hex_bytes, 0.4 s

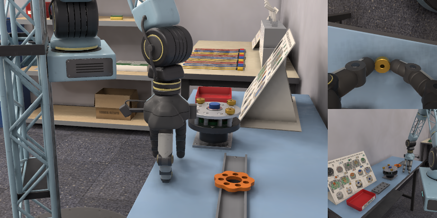R 7 402 886, 0 100 0, 6 0 100, 22, tips 0 -24 176, 30 102 174, 0 22 178, -30 102 174. Camera 426, 0 28 96, 100 0 0

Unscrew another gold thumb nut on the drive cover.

7C08484A880380294DC9E8007CC8008008D975F8008408008008D975F
